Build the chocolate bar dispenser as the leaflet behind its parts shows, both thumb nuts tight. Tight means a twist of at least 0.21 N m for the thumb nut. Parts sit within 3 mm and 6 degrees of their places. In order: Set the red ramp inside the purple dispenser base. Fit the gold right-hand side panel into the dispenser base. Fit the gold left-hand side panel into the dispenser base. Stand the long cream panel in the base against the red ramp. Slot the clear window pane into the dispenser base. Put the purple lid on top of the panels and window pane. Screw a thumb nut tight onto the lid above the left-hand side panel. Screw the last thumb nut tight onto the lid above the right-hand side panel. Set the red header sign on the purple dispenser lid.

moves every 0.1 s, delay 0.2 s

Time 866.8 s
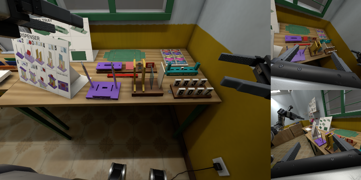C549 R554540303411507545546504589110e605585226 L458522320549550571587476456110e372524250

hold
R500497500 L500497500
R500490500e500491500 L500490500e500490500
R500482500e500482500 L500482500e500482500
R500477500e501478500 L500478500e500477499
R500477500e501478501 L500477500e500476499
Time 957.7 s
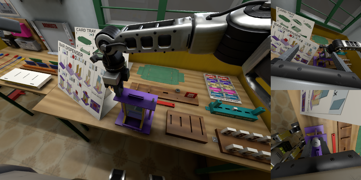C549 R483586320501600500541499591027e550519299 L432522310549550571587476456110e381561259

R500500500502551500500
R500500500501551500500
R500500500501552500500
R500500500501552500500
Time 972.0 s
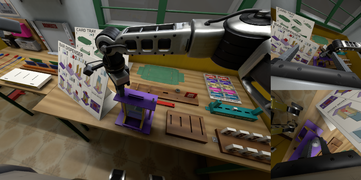C549 R483587320502600500455500589027e551523299 L432522310549550571587476456110e381562259

R500500500501552500500
R500500500501552500500
R500500500502552500500
R500500500502552500500
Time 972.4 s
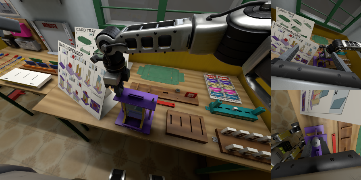C549 R483587320501600500541500591027e551520299 L432521310549550571587476456110e381561259

R500500500501552500500
R500500500501552500500
R500500500501552500500
R500500500501551500500
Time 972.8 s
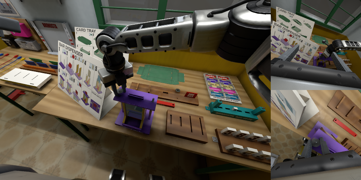C549 R483587320501600500593499535027e550517299 L432521310549550571587476456110e381561259

R500500500501551500500
R500500500501552500500
R500500500501552500500
R500500500501552500500
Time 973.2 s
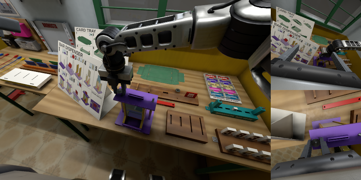C549 R483587320501600501591499459027e549515298 L432521310549550571587476456110e381561259

R500500500501552500500
R500500500501551500500
R500500500501535500500
hold
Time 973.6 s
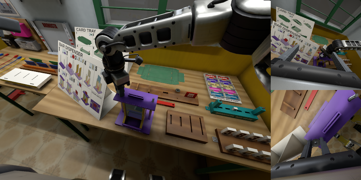C549 R483587320501600501536500407027e548512297 L432521310549550571587476456110e381561259

R500500500500504500500
hold
hold
R500500500500501500510
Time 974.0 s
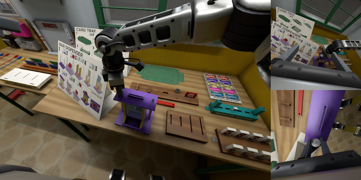C549 R483587320502600501516501401028e548512297 L432521310549550571587476456110e381561259

hold
hold
hold
R500500500500499500500
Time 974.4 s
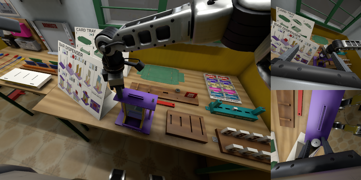C549 R483587320502600501515501401038e548512297 L432521310549550571587476456110e381561259

R500500500499484500500
R500500500499464500500
R500500500500455500500
R500500500500453500500
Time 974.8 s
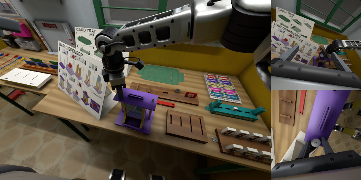C549 R483587320502600500541500409038e548513298 L432521310549550571587476456110e381561259

R500500500499452500500
R500500501499454500500
R500501500500469500500
R500500500500488500500
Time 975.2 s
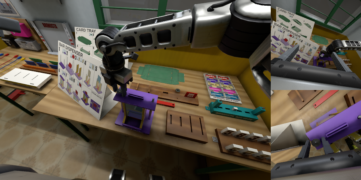C549 R483587320501600501587499450038e549515298 L432521310549550571587476456110e381561259

hold
R500500500500500500500
R500500500
R501490500
R502479501500499500500
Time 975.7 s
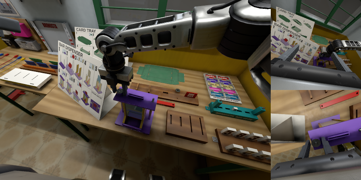C549 R483587320501600501595499467038e550516298 L432521310549550571587476456110e381561259

R510478504500496500500
R519483508500492500506
R530493513500487500500
R537502516500484500500
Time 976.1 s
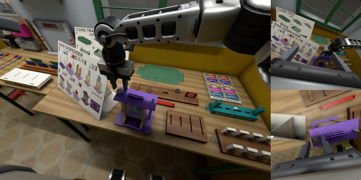C549 R485580321501600501595499470038e552513298 L432521310549550571587476456110e381561259

R541509518499482500500
R542514518499482500500
R542517518500482500500
R541518518500482500500
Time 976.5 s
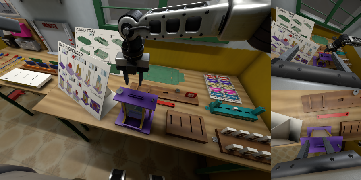C549 R500580328501600501600499493044e565514298 L432521310549550571587476456110e381561259

R541519518500482500500e523509496
R542521518500481500500
R541521518500481500500
R542522518500482500500
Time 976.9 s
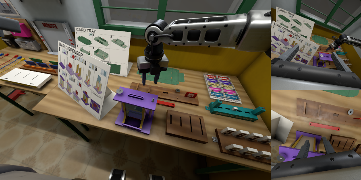C549 R521589337500600500597500523044e580520295 L432522310549550571587476456110e381562259

R541521518500482500500
R541521518500482500500
R541522518500481500500
R541523518500481500500
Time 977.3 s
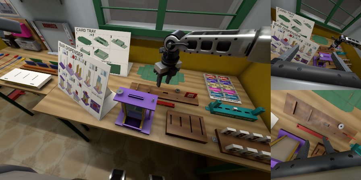C549 R537598344500600500589500546044e586525294 L432522310549550571587476456110e381562259

R541523518501482500500
R541524517501482500500
R534522514500485500500
R525518511500488500500
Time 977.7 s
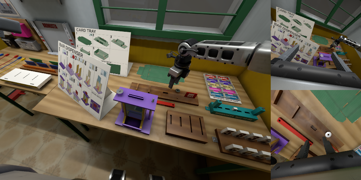C549 R557609353500600500570500571044e590535291 L432522310549550571587476456110e381562259

R514511507
R505504503501498499500
hold
hold
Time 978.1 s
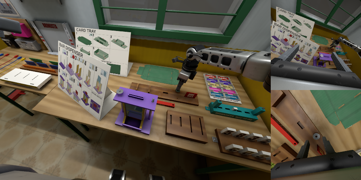C549 R567616357499600500559500580044e588539292 L432522310549550571587476456110e381562259

R500500500500500500500
hold
hold
R499511499
R499523499
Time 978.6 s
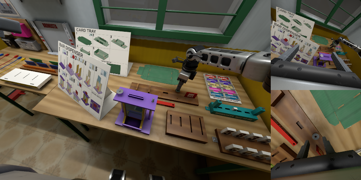C549 R567616357500600500559500581044e589538292 L432522310549550571587476456110e381562259

R500527500
R501523500
R500514500
hold
